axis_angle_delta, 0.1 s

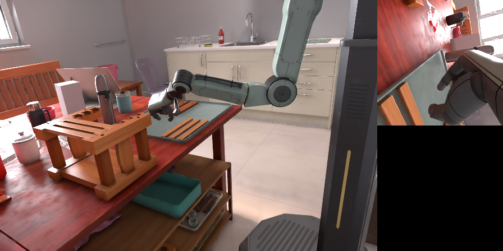R 587 197 89, 34 -49 -81, 88 46 9, 18, tips 19 30 148, 20 83 150, 8 52 89, -13 49 80. Base. Camera -258 901 469, 66 -66 -36, -73 -68 -9

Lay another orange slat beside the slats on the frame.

position: 0.5 -4.3 -2.3; rotation: 0.01 0.16 -0.99 8.6; gripper: 1.8; thumb: 0.1 0.0 0.0; index: 0.0 0.0 0.0; middle: -0.1 0.0 0.0; ring: 0.0 0.0 -0.1
base: 0.0 0.0 0.0
